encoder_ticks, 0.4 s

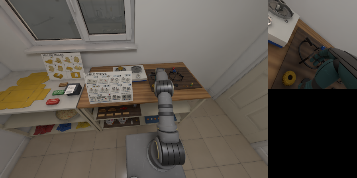R joints 4 57 -16 62 9 24 8, 678 -146 121, 2 -1 -100, 92 -40 2, 58, tips 13 4 105, 20 75 105, 5 75 105. Torso joints 585. Base. Head -6 49. Camera 18 151 755, 66 -7 -75, -10 -100 0
2092,2698,1869,2756,2151,2325,2143,58,13,4,105,20,75,105,5,75,105,585,0,0,2048,1983,2603

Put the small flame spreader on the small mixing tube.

2095,2834,1873,2693,2158,2253,2166,58,13,4,104,20,75,106,5,74,105,585,0,0,2048,1983,2602
